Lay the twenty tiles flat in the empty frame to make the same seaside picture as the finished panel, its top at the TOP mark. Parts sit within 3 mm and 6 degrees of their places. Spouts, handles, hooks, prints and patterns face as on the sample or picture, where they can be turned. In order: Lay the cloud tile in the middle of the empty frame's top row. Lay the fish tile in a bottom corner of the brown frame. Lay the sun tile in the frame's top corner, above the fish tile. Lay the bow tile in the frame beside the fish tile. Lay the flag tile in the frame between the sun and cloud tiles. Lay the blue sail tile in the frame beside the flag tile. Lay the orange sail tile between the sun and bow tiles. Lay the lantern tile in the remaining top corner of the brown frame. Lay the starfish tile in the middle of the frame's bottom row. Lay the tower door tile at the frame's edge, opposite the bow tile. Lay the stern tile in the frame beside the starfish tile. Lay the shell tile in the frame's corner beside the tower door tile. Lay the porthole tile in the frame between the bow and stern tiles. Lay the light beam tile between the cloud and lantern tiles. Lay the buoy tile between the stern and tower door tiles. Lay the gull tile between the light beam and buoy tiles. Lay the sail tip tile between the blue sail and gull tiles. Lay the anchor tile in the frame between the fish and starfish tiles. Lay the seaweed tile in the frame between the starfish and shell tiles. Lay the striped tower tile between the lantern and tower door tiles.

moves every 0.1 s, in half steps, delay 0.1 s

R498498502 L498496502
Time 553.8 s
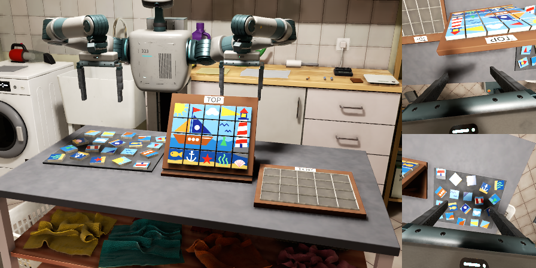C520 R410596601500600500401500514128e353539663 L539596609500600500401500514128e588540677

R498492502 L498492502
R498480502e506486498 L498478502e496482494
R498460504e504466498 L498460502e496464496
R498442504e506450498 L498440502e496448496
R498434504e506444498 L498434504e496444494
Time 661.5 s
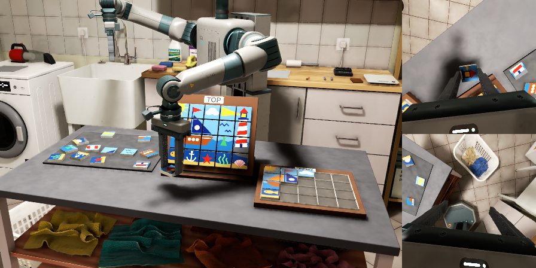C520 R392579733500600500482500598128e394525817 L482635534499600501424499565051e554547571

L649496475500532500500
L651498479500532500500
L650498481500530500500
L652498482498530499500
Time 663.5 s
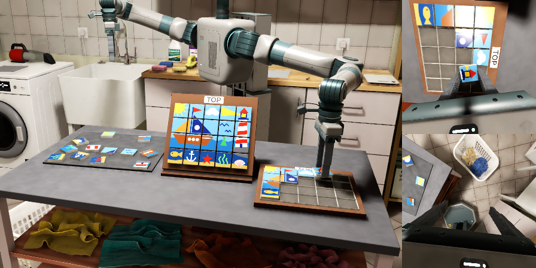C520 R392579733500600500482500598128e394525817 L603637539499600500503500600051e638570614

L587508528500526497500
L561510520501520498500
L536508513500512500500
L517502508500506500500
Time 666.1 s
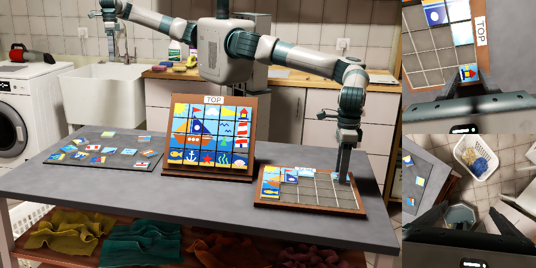C520 R392579732500600500482500598128e394525816 L618644544500600501520499598060e644572624

hold
hold
L502484501
L497470500e498500499
L474462495500494500500
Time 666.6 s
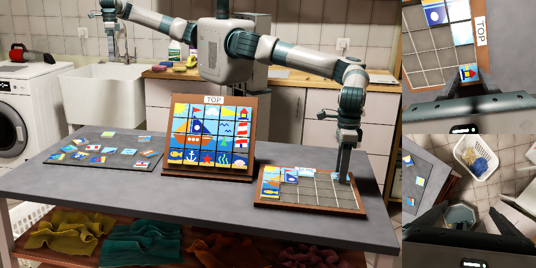C520 R392579732500600500482500598128e394525816 L619644544500600501520499598060e644572624

L447462486500486500500
L415470476500476500500
L391474467498470499500e458492437
L372480462500466500500
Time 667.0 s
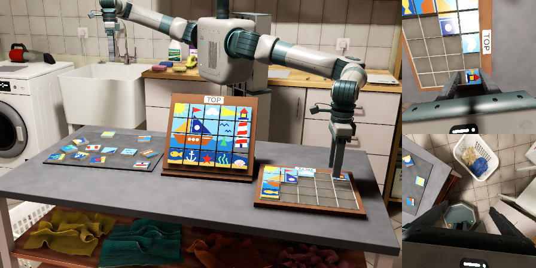C520 R393579733500600500482500598128e394525816 L610638541500600501512499599060e642570620

L361484459500466500500
L357486458499466502500
L356488460499466502500e426476416
L355488464499466502500e419474416
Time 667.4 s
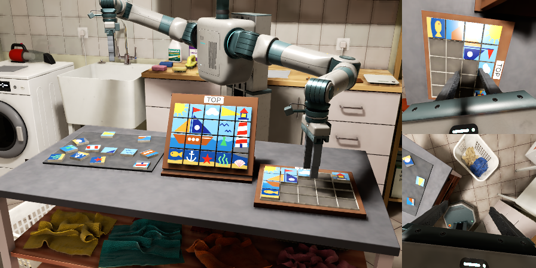C520 R392579732500600500482500598128e394525816 L587636534500600500492500600060e633568608

L354490466499466502500e415472420
L353490473500466500500e408462420
L352492477500464500500e405462427
L352492485499464502500
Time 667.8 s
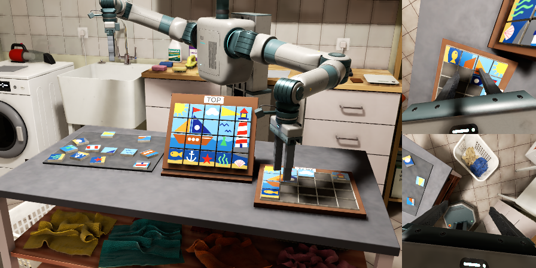C520 R392579732500600500482500598128e394525817 L563635528500600500473500596060e620563595

L349492491499464502500
L350492499499466502500
L350494506499466502500
L349494513499466502500
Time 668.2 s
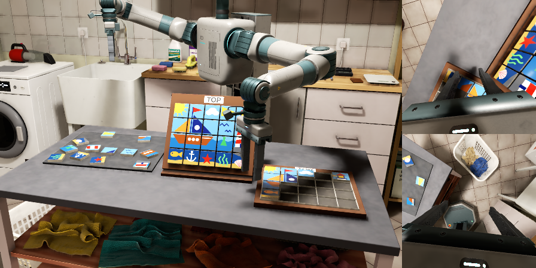C520 R392579732500600500482500598128e394525817 L539634526500600500454500589060e603556584

L351496517500466500500
L349496523500466500500
L352496529500466500500
L350496535499464502500
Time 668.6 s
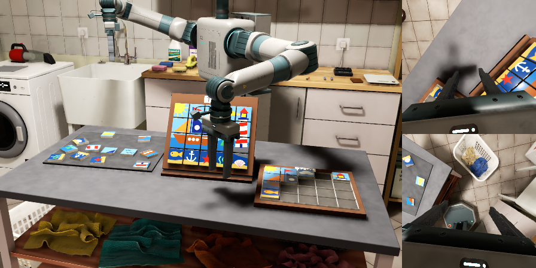C520 R392579732500600500482500598128e394525817 L514634528500600500438500578060e585551576

L355498538499464502500e379476479
L354498543499466502500
L356498544499466502500
L355498548499466502500
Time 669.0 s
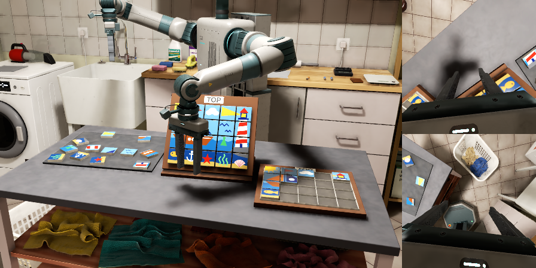C520 R392579732500600500482500598128e394525817 L490634534500600500424500565060e566547572

R500498503500502500500 L358500551499464502500
L358500554500466503500
L360500558502466501500e369494514
L364502563500466500500
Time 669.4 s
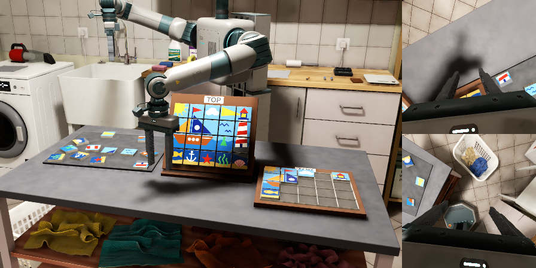C520 R392579733500600500483500598128e394525817 L466635542500600500412500548060e546546572

R503500502 L364502569500466500500
L369504575499466502500
L373504580499466502500e380504535
L376504586499466502500e381504541
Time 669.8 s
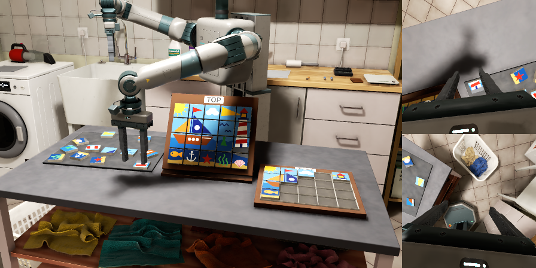C520 R392579733500600500483500599128e394525817 L444635553500600500405500530060e526545575

L378506590499464502500e379506547
L381508592499464502500e382510552
L384510595499464502500e383514558
R502498501 L396512586500466500500e396516561
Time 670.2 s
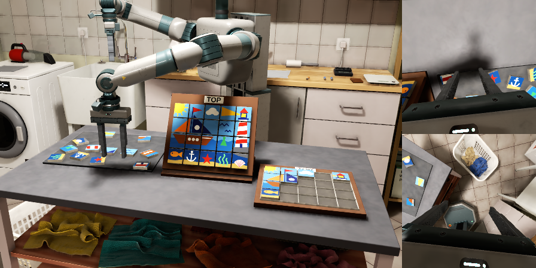C520 R392579733500600500483500599128e394525817 L424637567500600500401500510060e507546582

L410516575500468500500
L432518554500472503500
L455518538500478503500
L477512520500486503500
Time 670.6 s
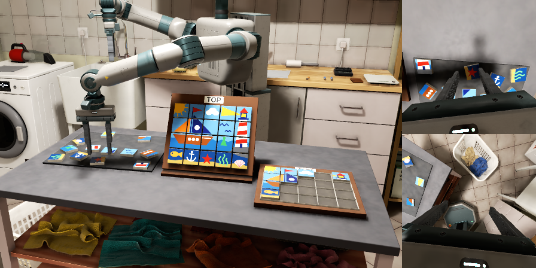C520 R392579733500600500483500598128e394525817 L409640579500600500400500492060e491548591

hold
L499500502
hold
L502498501500500500500
hold
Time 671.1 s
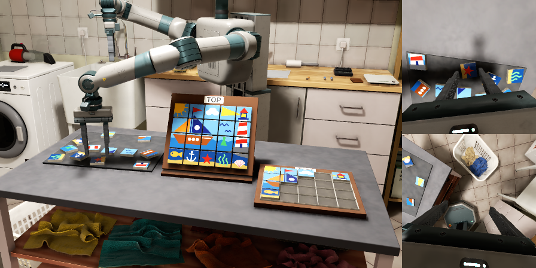C520 R392579733500600500483500599128e394525817 L407641580500600500401500488060e489550593

hold
L503510500
L504520498
L504528498
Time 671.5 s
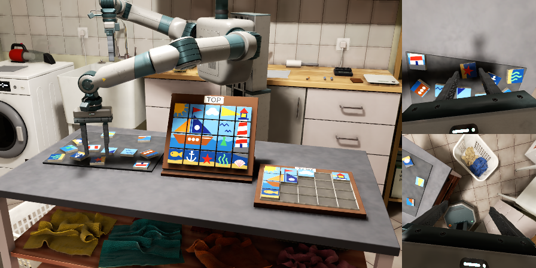C520 R392579733500600500483500599128e394525817 L407642580500600500401500488060e488550593

L503528500
L502522501
L503516502
hold
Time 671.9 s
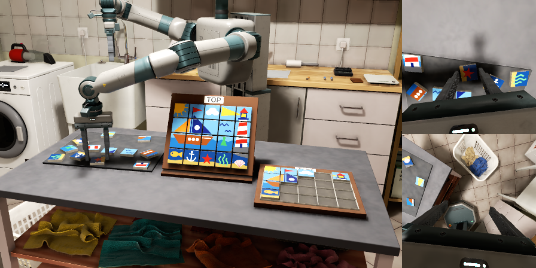C520 R392579733500600500483500599128e394525817 L407646580500600500401500488060e488553593

L504504501
hold
L503500500500500500484
hold
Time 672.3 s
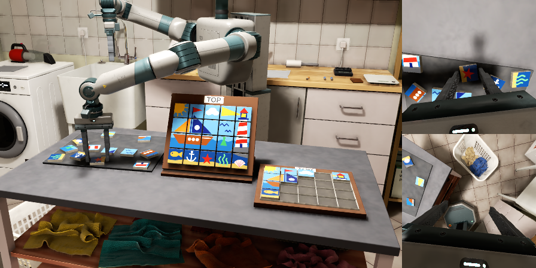C520 R392579733500600500483500599128e394525817 L407647580500600500401500488058e488554593

hold
hold
hold
L502498501500500500504
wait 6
L506498499
hold
hold
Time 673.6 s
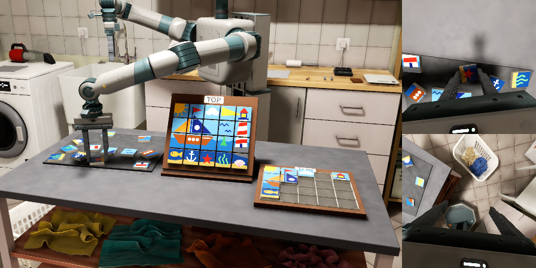C520 R392579733500600500483500599128e394525817 L407647580500600500401500488051e488554593

hold
hold
L503482500
L506468499
L521456486499506502500e514472488
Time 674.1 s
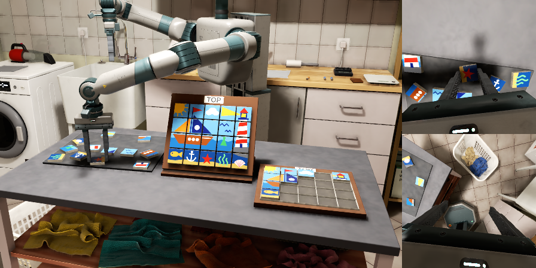C520 R392579733500600500483500599128e394525817 L407647580500600500401500488051e488554593

L544456471499516502500
L569462448500526500500
L588470434503532500500
L603478421501536498500e587488451
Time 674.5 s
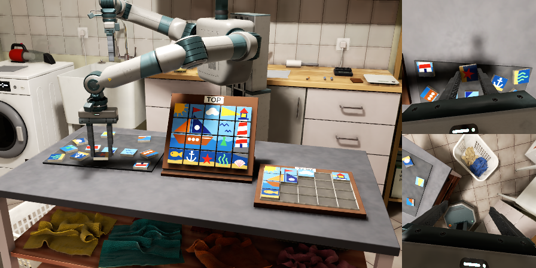C520 R392579733500600500483500599128e395525817 L414640575500600499400500497051e494548589

L610482416500538500500e592492451
L615484415500538500500e597492454
L617488417500538500500e596498459
L619490418500538500500e600500464
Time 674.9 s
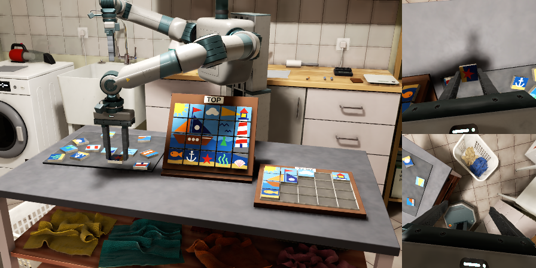C520 R392579733500600500483500599128e394525817 L432637561500600500402500518051e510546580

L620490419500538500500e599502468
L623490421500538500500e598502473
L625492426501538498500
L629492431500540497500
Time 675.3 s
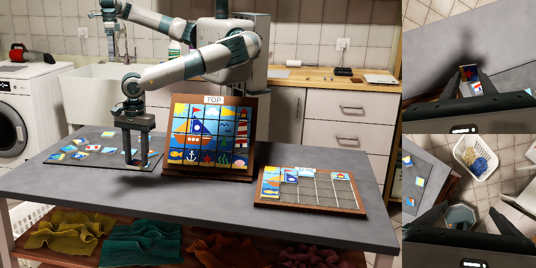C520 R392579733500600500483500599128e394525817 L451636548499600500408499539051e528546574

L629494436498540499500
L631492443498540499500
L635494449500538500500e606502495
L637494455500538500500
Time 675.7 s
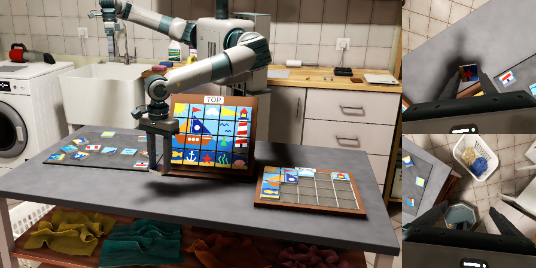C520 R392579733500600500483500598128e394525817 L472636537499600500419500559051e546547572

L639496462500538500500
L641496466500538500500
L640496468500538500500
L640496468501538498500
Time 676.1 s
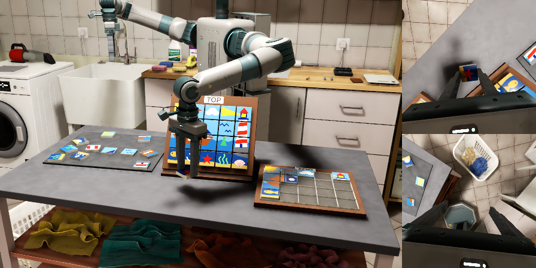C520 R392579733500600500483500599128e394525817 L495635530499600500434499575051e565548572

L640498468500538497500
L640498468498540499500
L641498466498540499500
L641498466500540500500
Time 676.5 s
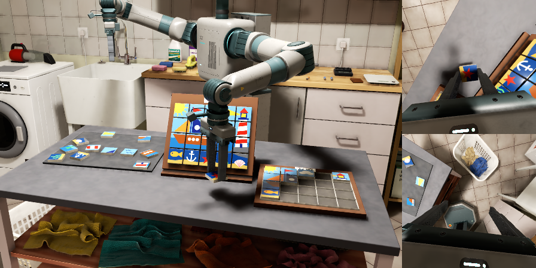C520 R392579732500600500483500599128e394525817 L517635525499600500452500588051e582551575

L641498466500538500500
L640498465500538500500
L640500465498538499500
L640502465498538499500
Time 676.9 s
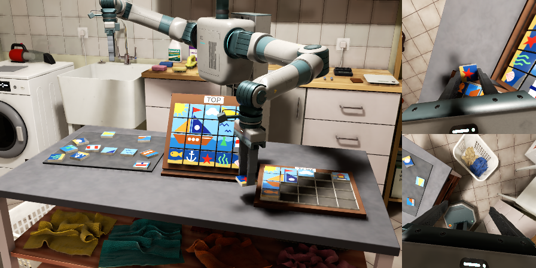C520 R393579732500600500483500598128e394525817 L540636519499600501472499596051e596554580

L638502467498538499500
L640504468498538499500
L639506469498540499500e535514523
L628506471498540499500e525516517
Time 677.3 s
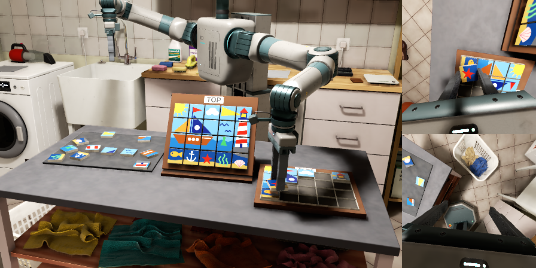C520 R393579732500600500483500599128e394525817 L563637513499600501494499600051e606557585

L609508474498538499500
L582510480498532499500
L558510487498526499500
L532506495
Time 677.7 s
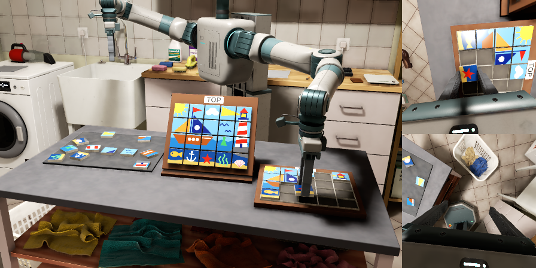C520 R393579732500600500483500598128e394525817 L580639508499600500514500599051e610559587

hold
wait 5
L499496502
L498496503
hold
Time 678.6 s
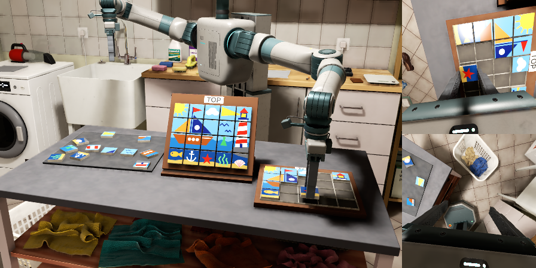C520 R392579732500600500483500599128e394525817 L583639508500600500519500598051e610559588

hold
hold
L500502503500502500500
L500510503
L500516503
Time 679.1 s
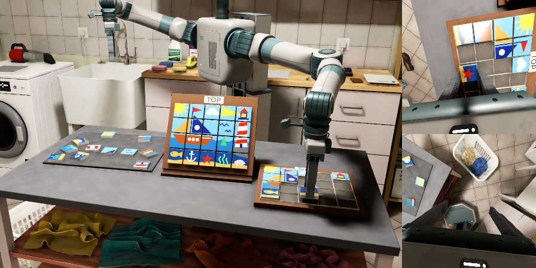C520 R392579732500600500483500599128e394525817 L583640508500600500519500598051e610559588

L500518503
L500514503
L500510503
L500506503
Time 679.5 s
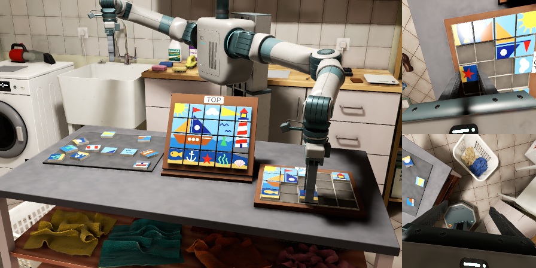C520 R392579732500600500483500599128e394525817 L583643508500600500520500598051e610559587

L502504504500500500510
L500502503500500500509
hold
hold
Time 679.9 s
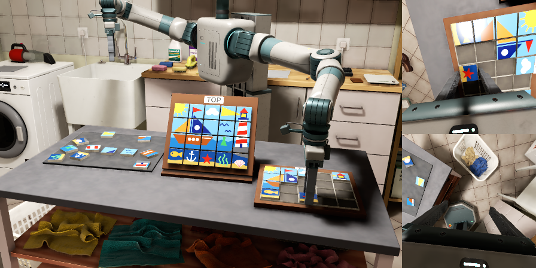C520 R392579732500600500483500599128e394525817 L583644508500600500520500598060e609559587

hold
hold
L500482503
L498470503
L477460510
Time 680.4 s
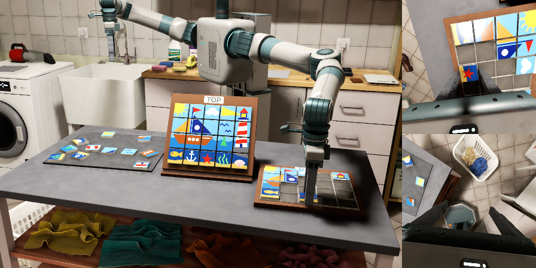C520 R392579732500600500483500599128e394525817 L583643508500600500520500598060e609559587

L451460517
L416466525
L390472530
L373478535500498500500
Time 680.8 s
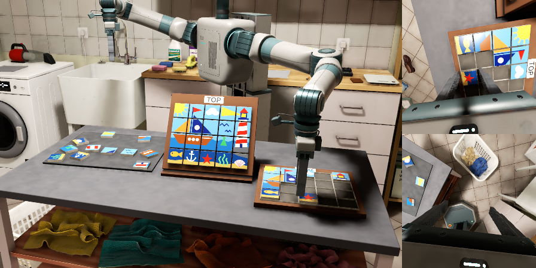C520 R393579733500600500483500599128e394525817 L574638510500600500520500598060e610559587

L363482537
L359486539
L357488540
L355488541502498501500
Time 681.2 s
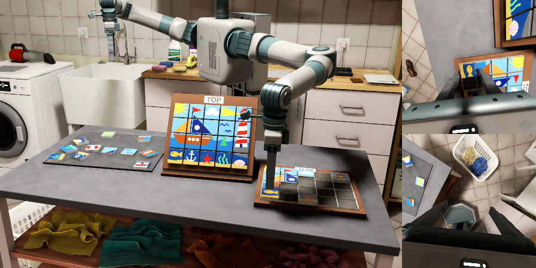C520 R392579732500600500483500599128e394525816 L552635515500600500519500598060e604556584

L355490541
Re500498497 L355492541e415474466
L357494540
L357492540499498502500
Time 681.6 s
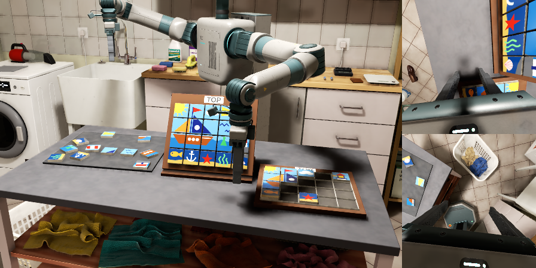C520 R392579732500600500483500599128e394525816 L528635522500600500518500598060e592554579

L358494541
L357496542
L357496542500498500500
L357498540e378480483
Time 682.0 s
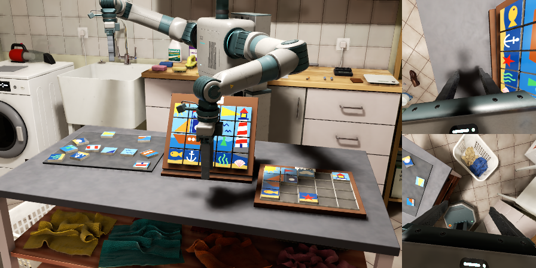C520 R392579732500600500483500599128e394525817 L505634528500600500517500599060e577550574

L357498540
L357500540
L357500540500498503500
L358500544
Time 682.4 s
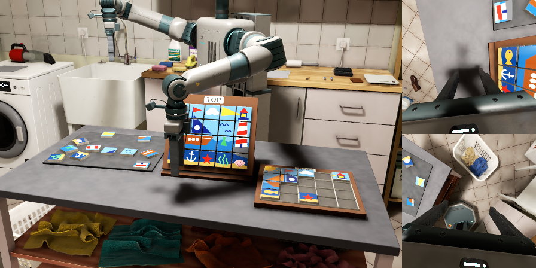C520 R392579732500600500483500599128e394524817 L481634534501600500516500599060e558547571

L362502552e373500509
L373504570500498500500e386498515
L388506590e405492517
L416508612e436492513
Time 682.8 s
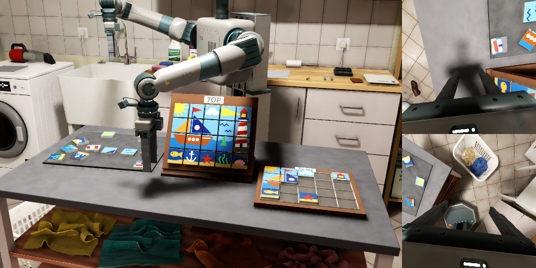C520 R392579733500600500483500599128e395525817 L459635543500600501515499599060e538547572

L445512627499498502500e461494507
L472514626e482496504
L489518614e489500501
L499520586
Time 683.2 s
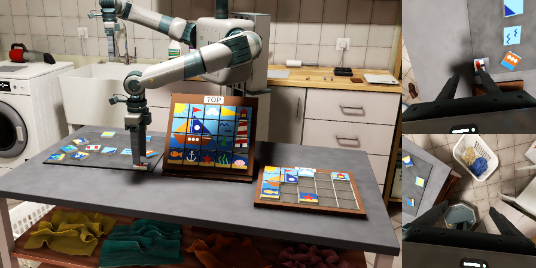C520 R392579733500600500483500599128e395524817 L449637562500600500514500599060e530545574

L501522560
L502516532
hold
hold
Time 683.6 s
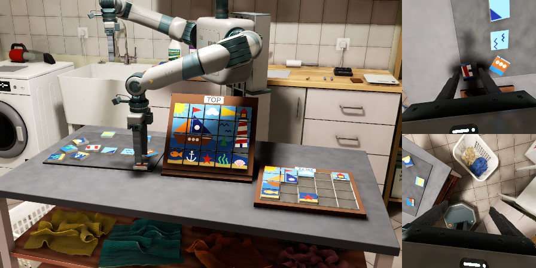C520 R392579733500600500483500599128e394524817 L449641571500600500514500599060e530545574

hold
L502498501500498500500
hold
L502498501
hold
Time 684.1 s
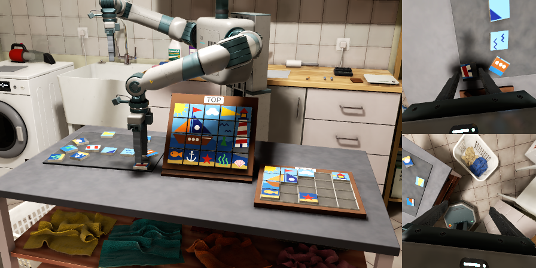C520 R392579733500600500483500599128e394524817 L449641572500600500513500599060e530546574

L502504501
L502514501
L502524501500498500500
L502528501
L502526501
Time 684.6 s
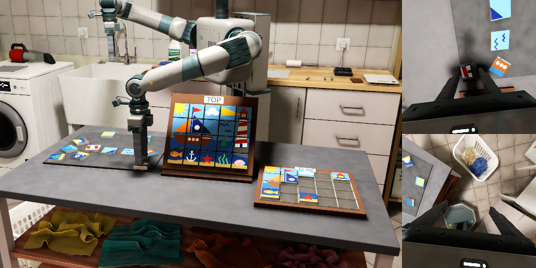C520 R392579733500600500483500599128e394524817 L449643572500600500513500599060e530547574

L502520501
L502512501
hold
L502500501
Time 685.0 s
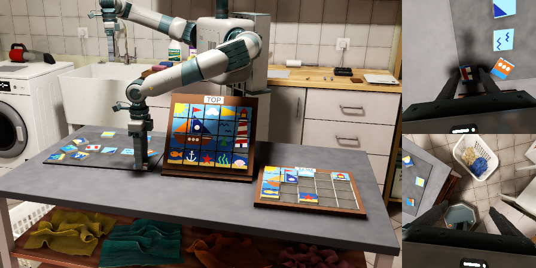C520 R392579733500600500483500599128e394524817 L449647572500600500512500599060e529549574

hold
L502498501500500500484
hold
hold
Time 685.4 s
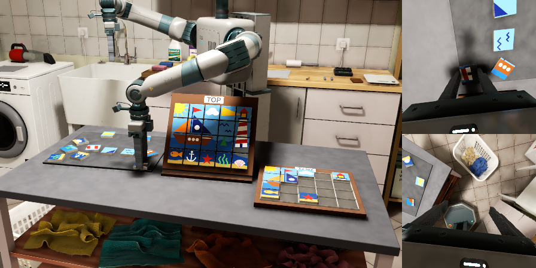C520 R392579733500600500483500599128e394524817 L449647572500600500512500599051e529549574

hold
hold
L502498501500500500504
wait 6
L504498501
hold
hold
hold
hold
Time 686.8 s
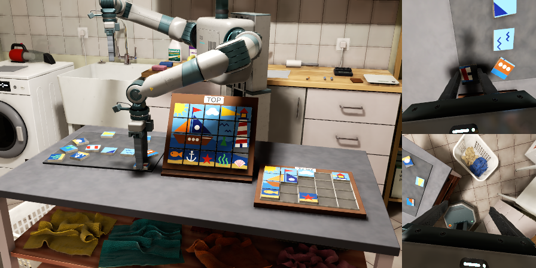C520 R392579733500600500483500599128e394524817 L449647572500600500512500599051e529549574

L502484501
L501468498500498500500
L501458483500490500500e499482502
L501458463500480500500e499484502
L504466437500466500500e496488502
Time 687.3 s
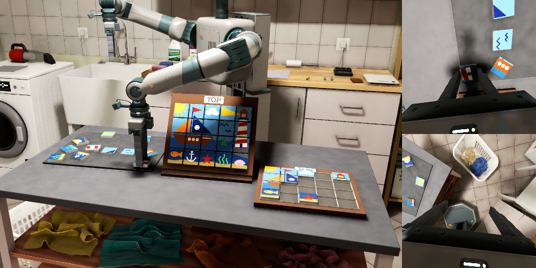C520 R392579733500600500483500599128e394524817 L449644571500600500511500599051e530548574

L507472417500458500500
L514478402500452500500
L522482395500450500500
L536484396497448500500
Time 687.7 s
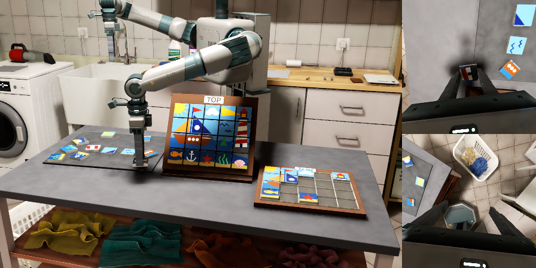C520 R392579733500600500483500599128e395524817 L450639559500600501490499599051e530546574

L551486403497448500500e518502496
L571488416497450500500e536498493
L586488430497450500500
L598490447500450500500
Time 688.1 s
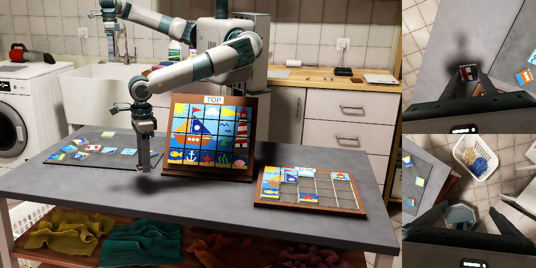C520 R392579733500600500483500599128e395525817 L457637543500600500461500592051e534547573

L605490461500448500500
L612492471500448500500
L614494478500448500500
L615494484500450500500e594498500
